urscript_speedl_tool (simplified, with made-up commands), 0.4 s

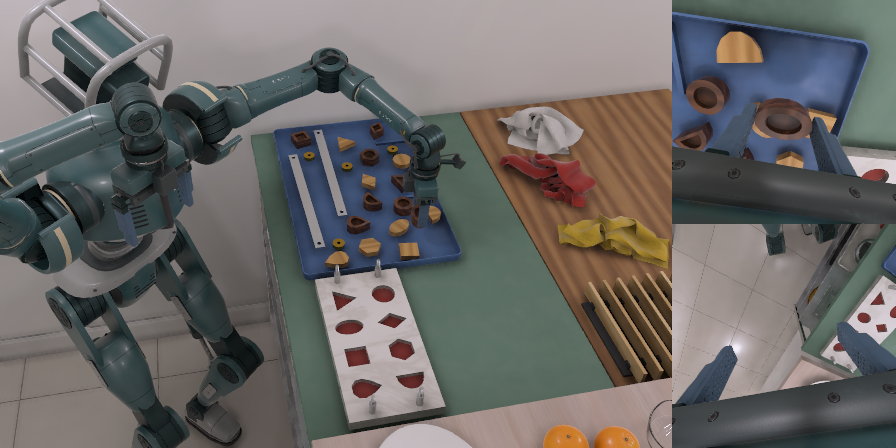R -283 797 874, 0 100 0, 61 0 79, 110. L 204 1153 1286, 0 100 0, 9 0 -100, 59. Base. Camera 1239, 0 68 73, 100 0 0

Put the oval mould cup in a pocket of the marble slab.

right: speedl(in_tool([0.000, 0.000, 0.000, 0.00, 0.00, 0.00]), a=5)
right: rq_move(0)
left: speedl(in_tool([-0.126, 0.198, -0.070, 0.02, 0.01, 0.99]), a=5)
left: rq_move(142)
set_base([0.000, 0.000, 0.000])
